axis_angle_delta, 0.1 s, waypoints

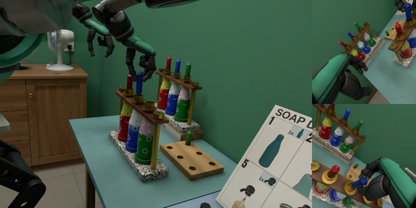R 437 -132 277, 5 0 -100, 95 -30 5, 12, tips 15 32 124, 23 60 125, 6 59 125, -11 42 56, -22 42 51. L 477 170 306, 1 0 -100, -77 64 -1, 39, tips 15 -20 125, 24 -74 125, 6 -74 125, -10 -41 66, -22 -39 59. Base. Camera -54 -694 435, 68 67 -31, 72 -69 9

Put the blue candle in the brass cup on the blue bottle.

right position: 0.1 0.0 -0.6; gripper: 0.0; thumb: 0.1 1.1 -0.3; index: 0.0 -0.6 -0.2; middle: 0.0 -0.5 -0.2; ring: 0.0 0.0 0.0; little: 0.1 -0.1 0.1
left position: 0.1 -0.1 0.1; rotation: -0.13 -0.24 -0.96 0.4; gripper: 3.9; thumb: 0.0 0.1 0.0; index: 0.0 0.0 0.0; middle: 0.0 0.0 0.0; ring: 0.0 0.0 0.0; little: 0.0 0.0 0.0
base: 0.0 0.0 0.0
